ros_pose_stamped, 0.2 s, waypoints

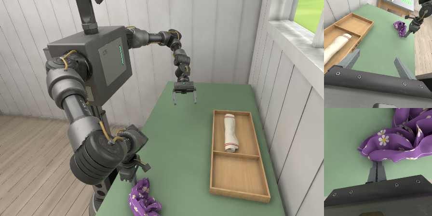R 280 -298 13, 0 0 -100, 0 -100 0, 2. L 441 134 186, 20 -82 -53, -97 -24 0, 100. Base. Camera 599 -807 746, -26 81 -53, 96 26 -7
right_pose: {position: {x: 0.2802, y: -0.2984, z: 0.0135}, orientation: {x: -1.000, y: 0.001, z: 0.000, w: 0.001}}
right_gripper: {position: 0.0018}
left_pose: {position: {x: 0.4405, y: 0.1342, z: 0.1864}, orientation: {x: 0.689, y: -0.540, z: 0.381, w: 0.299}}
left_gripper: {position: 0.0997}
base: {forward: 0.0000, left: 0.0000, turn_left: 0.000}

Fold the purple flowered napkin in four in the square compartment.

right_pose: {position: {x: 0.2801, y: -0.2954, z: 0.0119}, orientation: {x: -1.000, y: 0.002, z: 0.005, w: 0.001}}
right_gripper: {position: 0.0026}
left_pose: {position: {x: 0.4407, y: 0.1337, z: 0.1864}, orientation: {x: 0.689, y: -0.540, z: 0.381, w: 0.298}}
